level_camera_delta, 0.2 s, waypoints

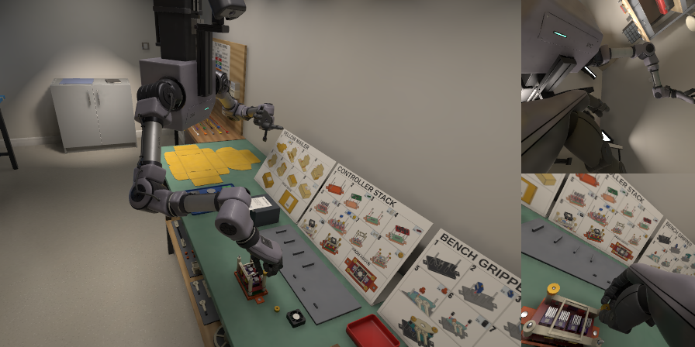R 58 638 664, -2 100 -1, 98 2 18, 7, tips 15 37 124, 22 59 125, 5 58 125, -12 41 59, -27 38 54. L 69 378 1257, 50 -18 -85, 83 39 40, 96, tips 15 12 123, 26 -105 124, 5 -106 125, -16 -106 122, -40 -102 103. Base. Camera 727, 3 44 90, 100 -7 0

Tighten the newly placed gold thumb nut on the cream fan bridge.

R502500501500555498493t502515494i499493498m500492496r500501497l500501499 L501500500500500500500t500500500i500500500m500500500 B500500500
